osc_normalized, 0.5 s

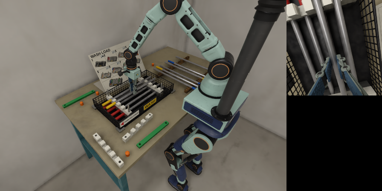R 480 176 66, 0 0 -100, 100 1 0, 16. Base. Camera -180 715 752, 55 -52 -65, -70 -71 -1

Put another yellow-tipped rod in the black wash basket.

[0.002, -0.001, -0.054, 0.000, 0.000, 0.000, 0.56, 0.000, 0.000, 0.000]
